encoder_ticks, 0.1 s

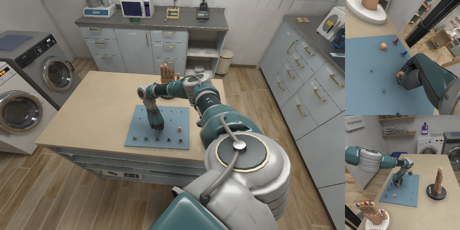R joints 61 45 -91 56 105 -94 -149, 452 -325 28, -4 0 -100, -93 38 3, 5, tips 15 32 124, 17 60 125, 6 43 71, -10 40 63, -21 40 57. Torso joints 885. Base. Camera 105 -60 718, 41 -44 -80, -73 -68 0
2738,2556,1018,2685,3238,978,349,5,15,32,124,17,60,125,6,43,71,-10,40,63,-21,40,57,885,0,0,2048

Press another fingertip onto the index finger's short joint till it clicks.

2738,2557,1018,2686,3238,978,350,0,19,61,110,22,31,110,6,43,68,-10,40,60,-20,41,55,885,0,0,2048
